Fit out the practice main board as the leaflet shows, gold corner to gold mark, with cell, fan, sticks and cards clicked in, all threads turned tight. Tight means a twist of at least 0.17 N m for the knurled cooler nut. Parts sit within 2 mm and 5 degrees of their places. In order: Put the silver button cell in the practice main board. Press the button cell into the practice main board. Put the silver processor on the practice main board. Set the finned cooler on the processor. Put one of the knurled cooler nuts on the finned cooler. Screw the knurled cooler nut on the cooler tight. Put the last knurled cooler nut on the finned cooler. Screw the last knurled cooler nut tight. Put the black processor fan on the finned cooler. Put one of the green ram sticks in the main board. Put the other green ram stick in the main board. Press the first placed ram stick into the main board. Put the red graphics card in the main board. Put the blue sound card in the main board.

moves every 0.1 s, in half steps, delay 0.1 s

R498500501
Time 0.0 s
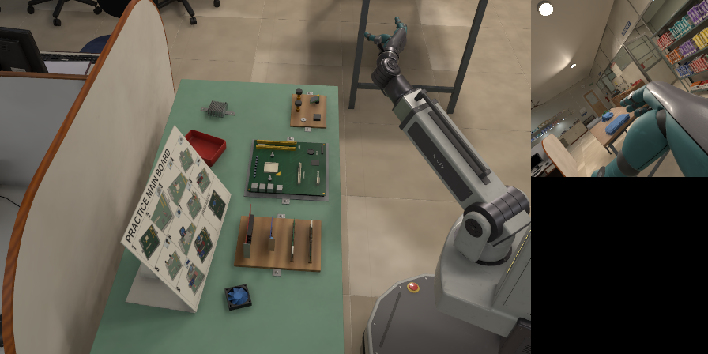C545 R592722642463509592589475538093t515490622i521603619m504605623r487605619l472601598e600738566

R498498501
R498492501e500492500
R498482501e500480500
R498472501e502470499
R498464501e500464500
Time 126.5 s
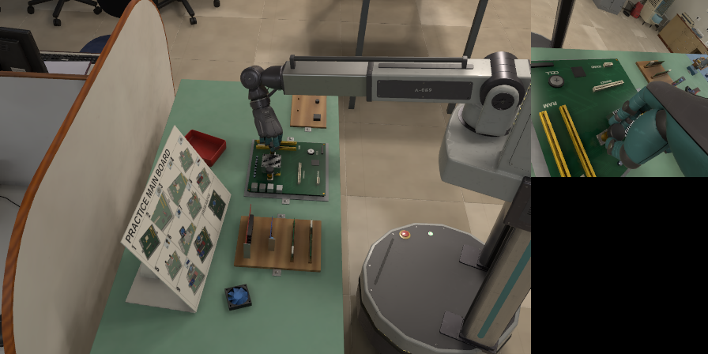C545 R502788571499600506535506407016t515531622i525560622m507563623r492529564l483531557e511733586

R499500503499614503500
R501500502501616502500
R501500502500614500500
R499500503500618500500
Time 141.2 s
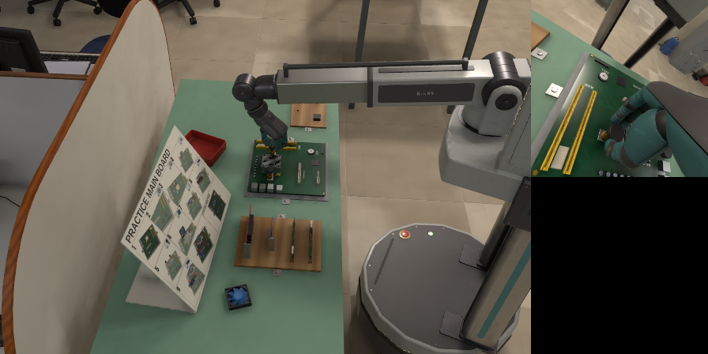C545 R502787572488599505593513465021t514528622i523565623m506564623r492531578l482532570e505732572

Ri500497500
Ri500496500
Rt501506499i500499500m500498499
Rt502513497i499496499m500494498r500499496l501500497
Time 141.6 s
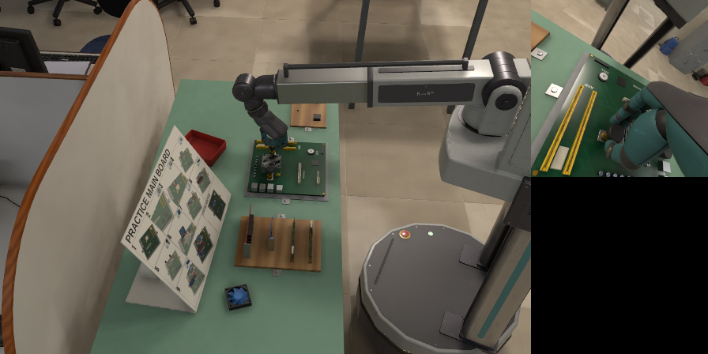C545 R502787572488599505593513465020t515528622i524563623m506565623r492531578l482532570e505732572

Rt502514496i499495499m500494498l501499496
R501500502500504500500t501514496i499494499m500494498r500499496l502499496
R501500502500526500500t502515495i499492498m499493497r500499496l502499496
R500500500500554500500t502518493i499491497m499492496r500499496l501499496
R500500500500584500500m499492497r500499496l501499496
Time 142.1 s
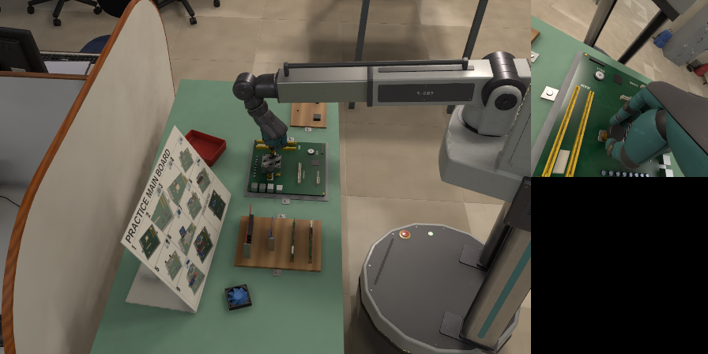C545 R502788572489599506588513454018t514530622i523562623m506563622r492530574l483531565e506732574

R500500500500608500500t502519493i499490497m500491497r500499496l501499496
R499500498498618501500t503521492i498489497m500489496r500499496l501500497
R499500498499620503500t503524491i498488497m500488496r500499496l500500497
R498500501501620502500t504527489i497487497m499487495r500499496
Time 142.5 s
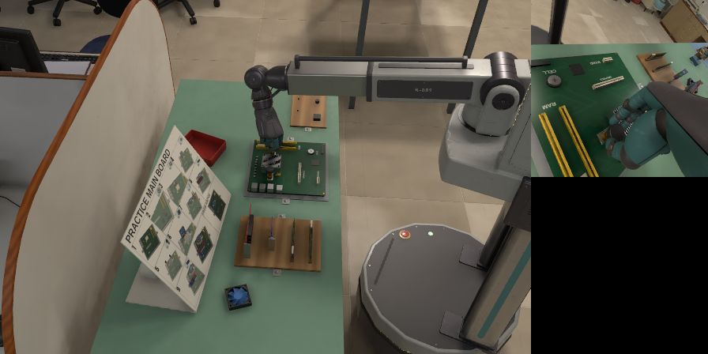C545 R502788571497599512529513405017t515530622i524561622m506563622r492529569l484530560e514732584

R498500501501620502500r500499496l500501498
R496500502501622502500r500500496
R497500504501620502500
R497500504501618502500
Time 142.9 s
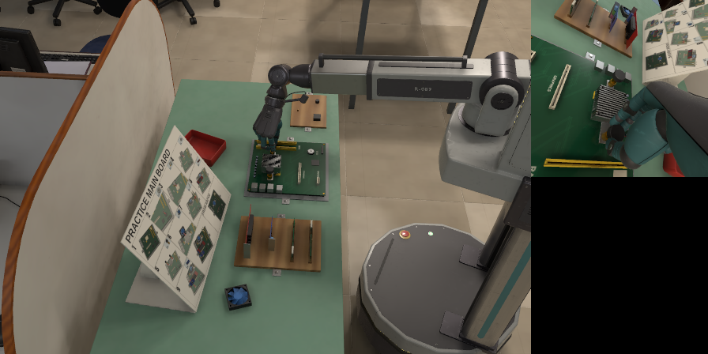C545 R502788571508599511445513418016t514530622i523561622m505562622r492528565l483531557e532731585

R498500505501620502500
R499502507503622501500
R501502506503620501500
R501500506505618502500
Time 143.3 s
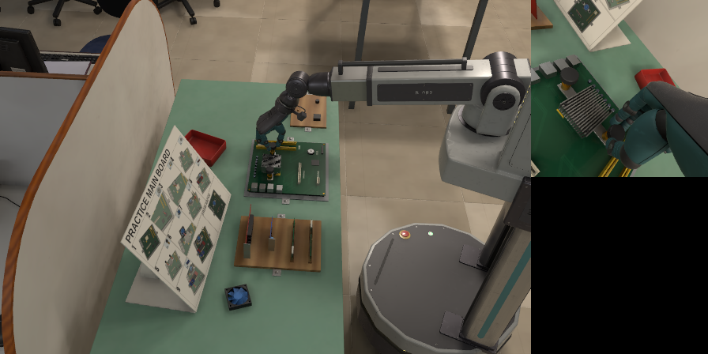C545 R501788571513599500401513491016t514530622i523561623m505563623r492528565l483531557e545731575

R503502505504618500500
R503502505504620500500
R503500505504620498500
R504500507504618498500
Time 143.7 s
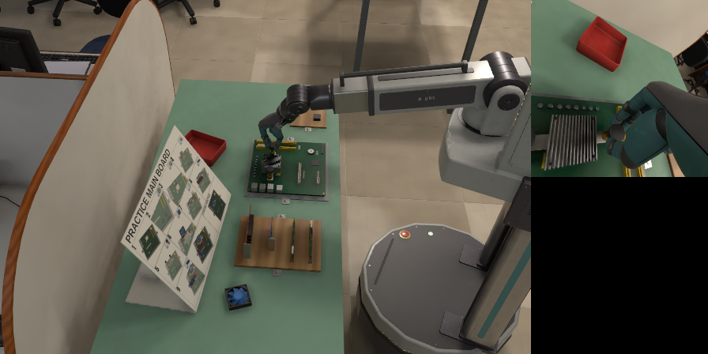C545 R501788571508599490430513570016t515531622i523561623m505563623r492528565l483531557e545731560

R505500504504620498500
R505500504502622499500t502526488i498487496r499500498
R505500504502620499500
R505500502501618497500
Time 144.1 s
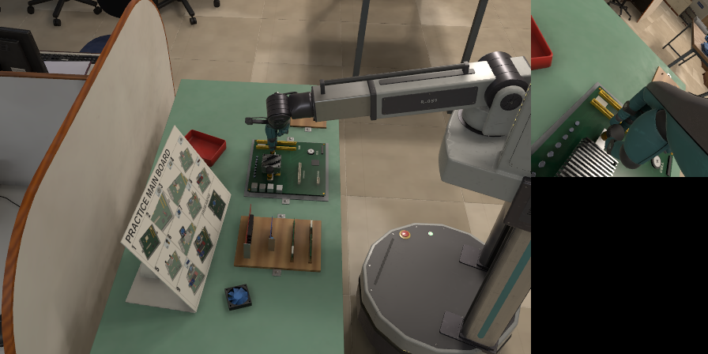C545 R501788572497599487510513599016t516530622i523561623m505562622r492528565l483531557e530731551

R505500502501620497500
R503500501499620498500
R503500501499616498500
R503500501499596498500
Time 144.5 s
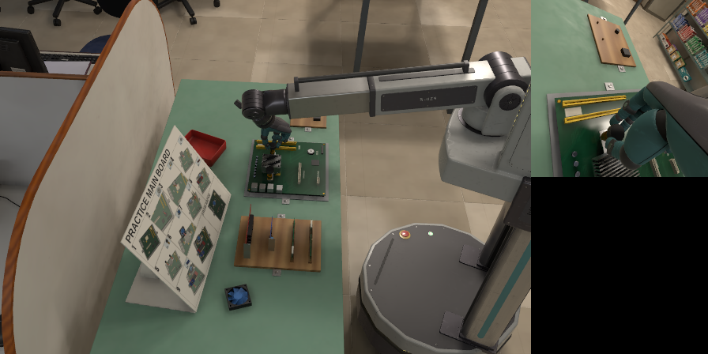C545 R501788572489599494583513554016t515530622i524561623m505562623r492528565l483531557e513732555

R503500501499572498500t501526489
R503500501500538500500
hold
R501500502498502501500
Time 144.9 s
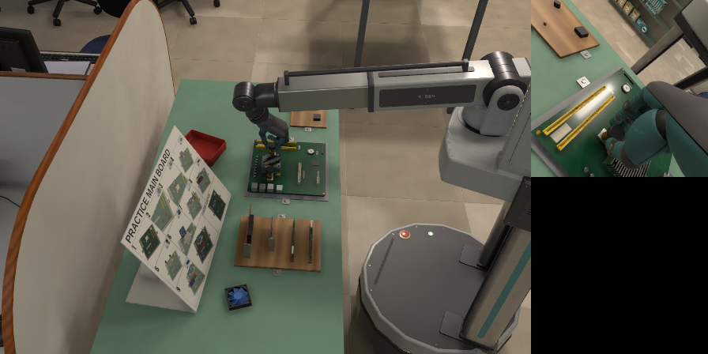C545 R502788572488599499598512514016t514530622i523561622m505562622r492528565l483531557e506732563

hold
hold
R501500502500498500500t501520492i498490497m500490496
R501500502500496500500t500507498i499497499m500497499r500500499l501500500
Rt500499500i500501500m500501500r500499500l501500500
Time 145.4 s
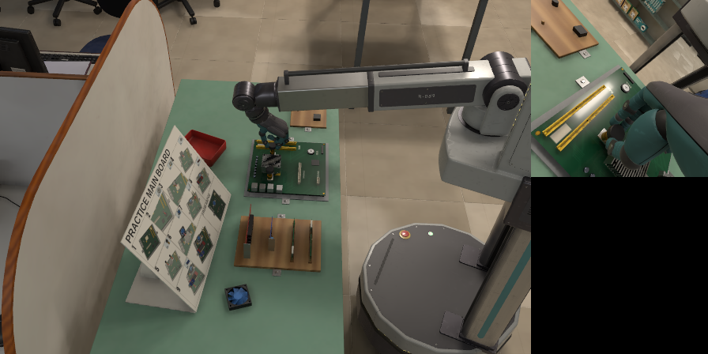C545 R502788572488599498598512513016t514530622i523561622m505562623r492528565l483531557e506732564

R500500500501494502500r499500500l500500501
R501500502501476502500i500501500m500501500r499500500l500500501
R499500503500450500500t500500499i500501500m500501500r500501500
R499500503500422500500t499498500i500503500m500503500
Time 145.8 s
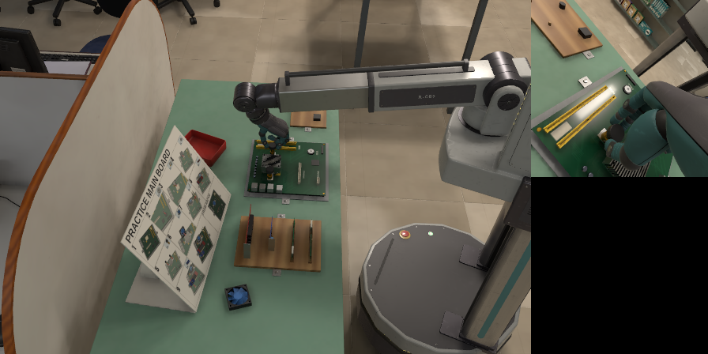C545 R502788572488599498597512521020t515528622i524563623m505564623r491528565l483531557e507732562

R497500504500400500500t499496500i500506500m500505500r500500503l500500503
R497500504500390500500t500497500r500501507l500500504
R497498504500388500500t501499500m501503500r500501506l500501509
R499498503500388500500t501501500m501501500l500500505
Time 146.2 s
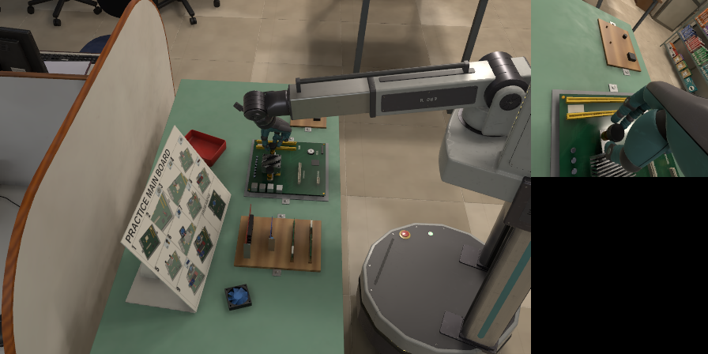C545 R501788572492599490563512577028t514525622i524568623m505568623r492528568l482531559e515732553

R497500504500388500500r500502506l500501507
R496500502501386502500l499501504
R497498499499388503500r500501503
R498498501499388503500r499501502l500501504
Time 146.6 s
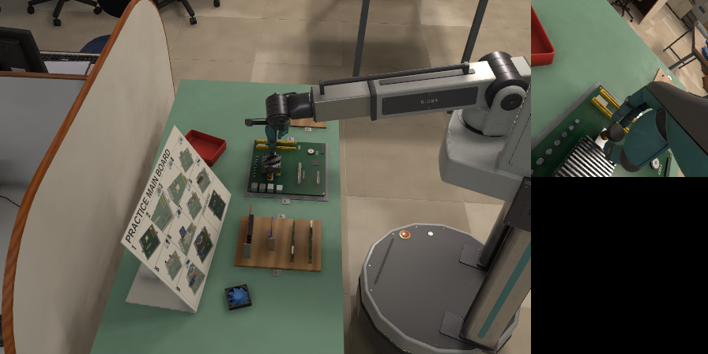C545 R501788572503599488487512598028t515525622i524569623m506569623r492531576l482532567e532732551

R498498501499388503500
R500500500498388501500
R500500500498388501500
R498498501499386503500
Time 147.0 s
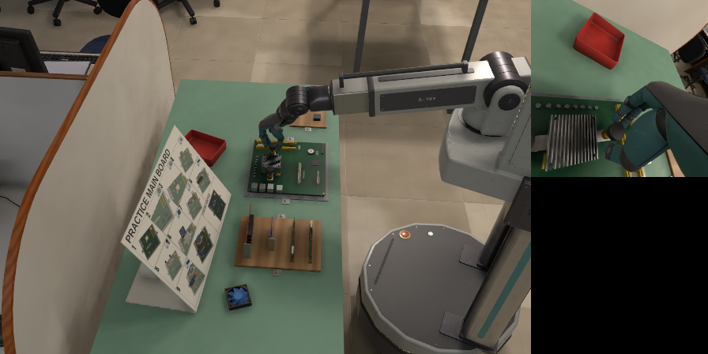C545 R501788571511599493419513557028t515526622i524569623m506569623r491532578l482532570e545731560

R499498503497388504500
R499498503496390502500
R501498502498388501500
R501498502498386501500
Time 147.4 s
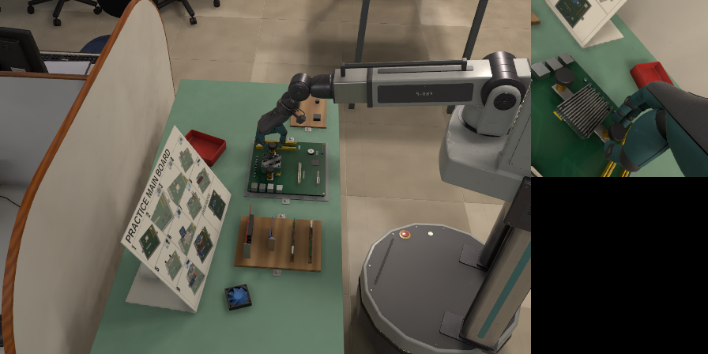C545 R502788571513599503403513480028t515526622i524569623m506569623r491532578l482532570e546731574

R501500502496386500500
R501500502496388500500
R499498503497388499500
R500498504499388498500
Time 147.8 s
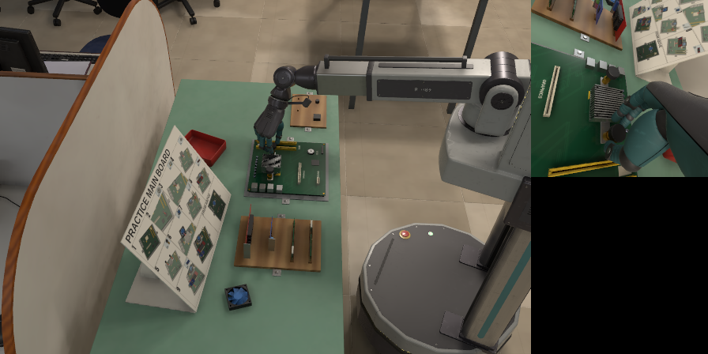C545 R502788571506599511449513415028t515526622i524569623m506569623r491532578l482532570e534732585

R500498504499388498500
R503498505499388498500
R503500505499388498500
R500500504499388498500
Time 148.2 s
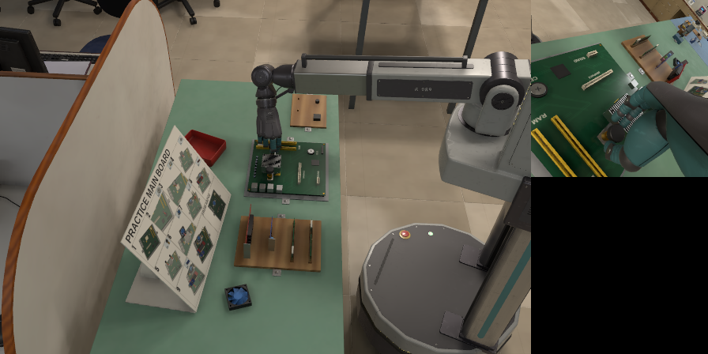C545 R502788571496599513528513405028t515526622i524569623m506569623r491532578l482532570e517732585

R498498505499394498500
R500498504501410497500
R499500503501432497500
R499500503501462497500
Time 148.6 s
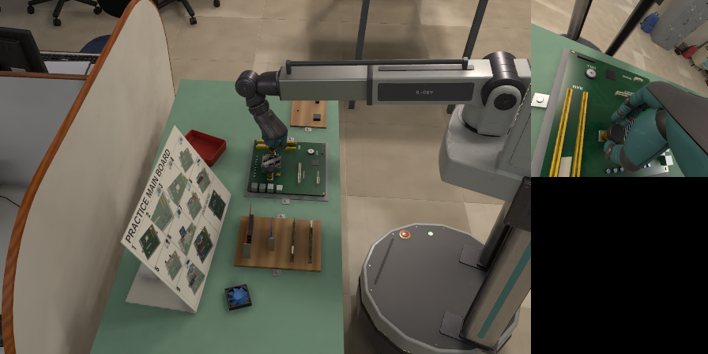C545 R502788572488599506586513450028t515526622i524569623m506569623r491532578l482532570e507732575

hold
R499498503500498500500
hold
Rt500501500m500498500
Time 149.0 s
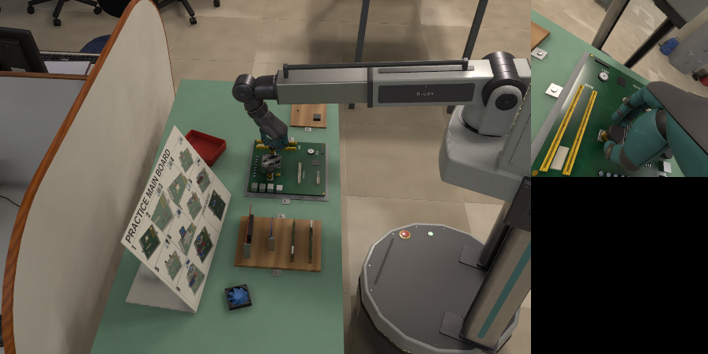C545 R502788572488599505593512466028t515526622i524569623m506569623r491532578l482532570e505732572

R501500502t500505500i500497500m500495500
hold
Rt500504500m500495500
Rt500499500i500497500m500495500
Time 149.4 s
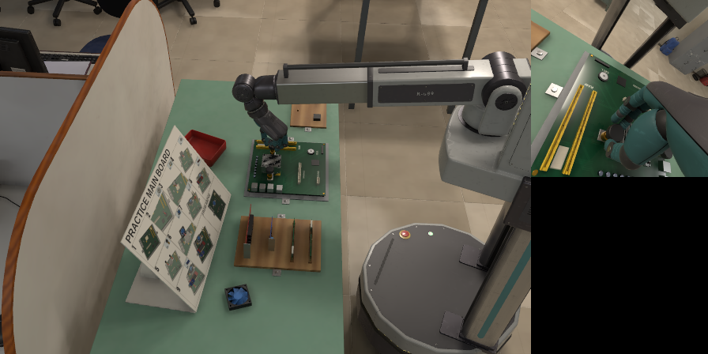C545 R502788572488599505593513466022t515528622i524567623m506565623r491532578l482532570e505732572

Ri500497500m500497500
Rm500500499
Ri500497500m500501499
Ri500497500
Ri500497500
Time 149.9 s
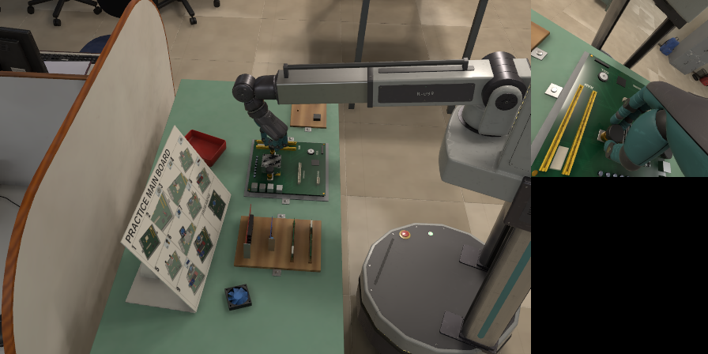C545 R502788572488599505593513466022t515526622i524563623m506564623r491532578l482532570e505732572

Rt500502500i500501500
Rt501510497i499497499m500496499r500499498l501500499
Rt501514496i499495499m500494498r500499496l502499496
hold
R501500502500504500500t501514496i499493499m499494498r500499496l502499496
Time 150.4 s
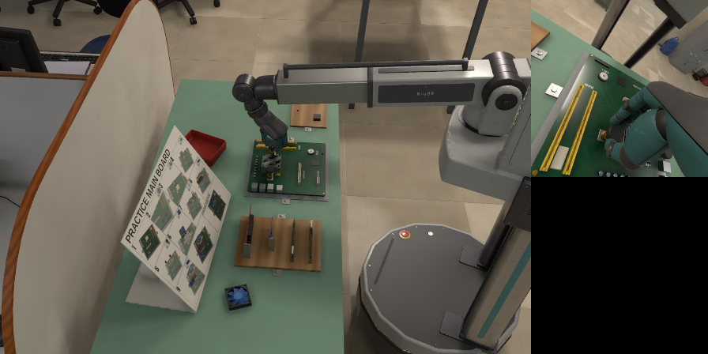C545 R502788572488599505593513466019t515529622i523562623m507563622r491531577l482532569e505732572

R501500502500526500500t502517495i499491498m499492497r500499496l501499496
R501500502500554500500t502518494r500499496l501499496
R500500500500586500500t503521493i499490498m500490497r500499496l501499496
R500500500498608501500t503523492i498489497m500489496r500499496l501500496
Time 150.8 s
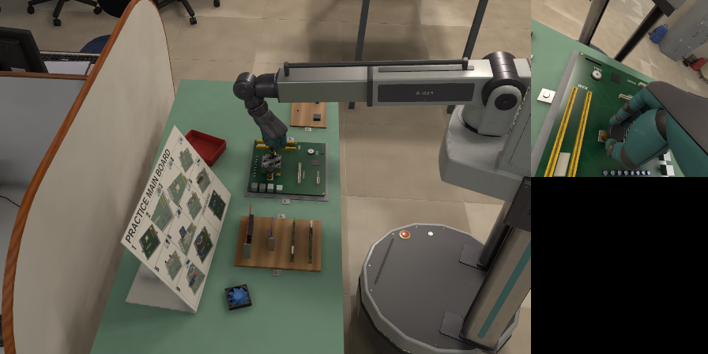C545 R502788572490599507585513448017t514529622i524561623m506563622r491530573l483530563e506732576

R498500501499618503500t504526490i498488497m499487495r500499496
R498500501501620502500t505527489i498487496m499487494r500499496l500500498
R498500501500620500500r500499496l500500498
R498500501498622501500r500500496l500501498
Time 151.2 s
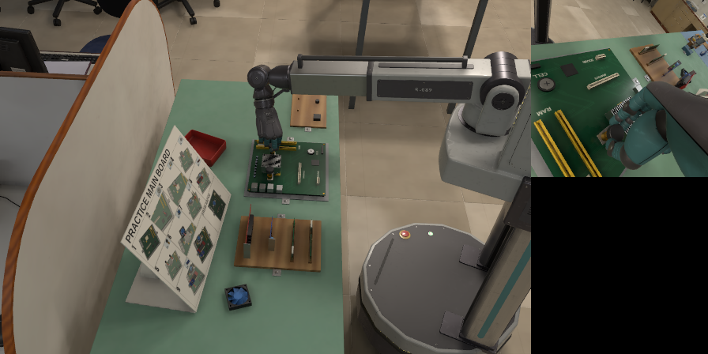C545 R502788571498599513519513403016t514530622i524561622m506562623r491529569l484530559e518732585

R497500504501620502500r500500496
R497500504501620502500
R499500503501620502500m499486494r500500497
R500500504503620501500
